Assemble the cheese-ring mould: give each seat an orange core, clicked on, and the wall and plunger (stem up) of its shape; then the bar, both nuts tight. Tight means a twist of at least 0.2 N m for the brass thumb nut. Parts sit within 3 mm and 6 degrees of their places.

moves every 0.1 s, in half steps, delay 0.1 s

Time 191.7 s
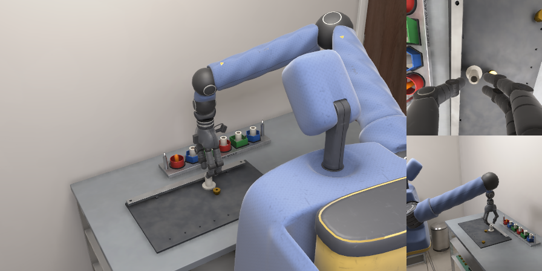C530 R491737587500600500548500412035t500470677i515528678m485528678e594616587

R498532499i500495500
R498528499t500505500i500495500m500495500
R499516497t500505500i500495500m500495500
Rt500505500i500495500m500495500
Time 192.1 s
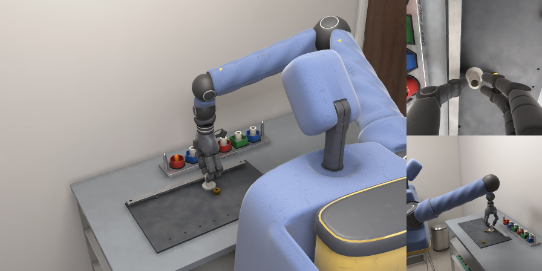C530 R491744587500600500548500412025t500476677i515524678m485523678e593620588

Rt500505500i500495500m500495500
Rt500506500i500495500m500494500
Rt500501500i500499500m500499500
Rt500504498i500497499m500497499
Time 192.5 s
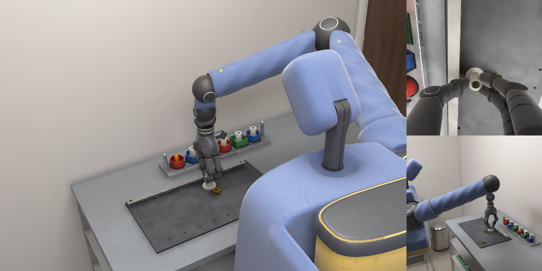C530 R491744587500600500548500412017t500480678i515520679m485519679e593620588

Rt500508496i500495497m500494497
Rt500511496i500493497m500492497
Rt500510496
Rt500507498i500495499m500495498
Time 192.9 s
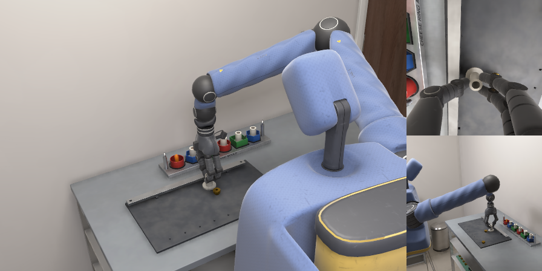C530 R491744587500600500548500412015t500481676i515519678m485518678e593620588

hold
hold
hold
R499496497
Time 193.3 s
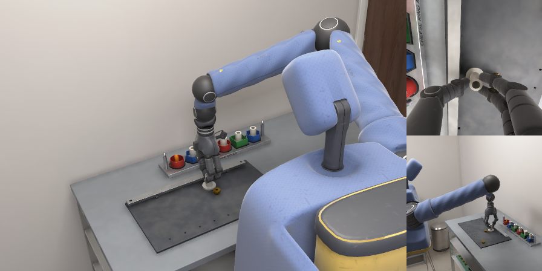C530 R491744587500600500548500412016t500481677i515519678m485519678e593620588

hold
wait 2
R499482497e502488496
R496466500
R483450515
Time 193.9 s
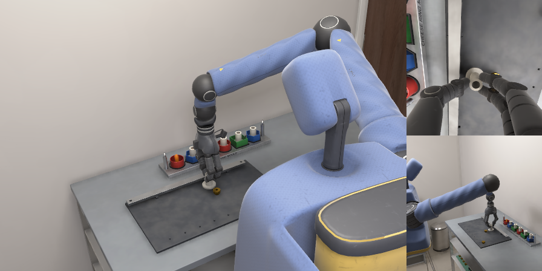C530 R490741588500600500548500412016t500481677i515519678m485519678e593617587

R470444531
R452446554
R440454568498502499500e440488484
R433458574e427492483
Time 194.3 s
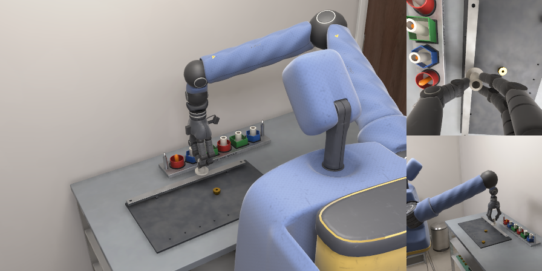C530 R481730598500600499547499412016t500481677i515519678m485519678e585613584

R432458576500500500500e417496481
R432456576500498500500e414498478
R435460575t500508497i500493498m500493498e407504475
R441468567500500500500t500509497
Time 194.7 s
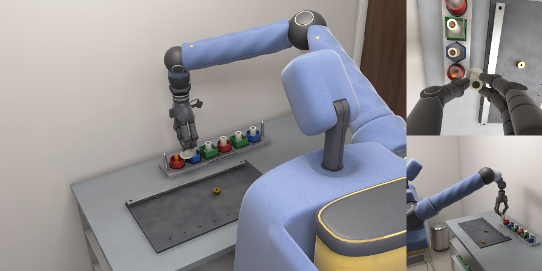C530 R468723613501600497547497412016t500481677i515519678m485519678e572612580

R452484554t500510496i500492497m500492497
R469512533
R486538514
R497544503
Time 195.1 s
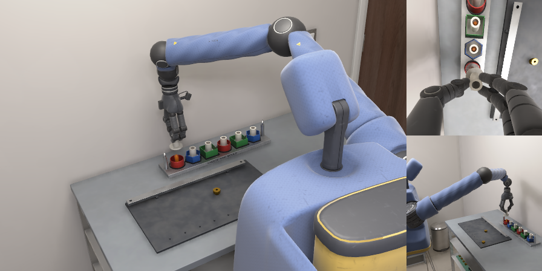C530 R459724624501600496547496412015t500481676i515519678m485518678e556616577

R500532500
R499516497
hold
R500498496
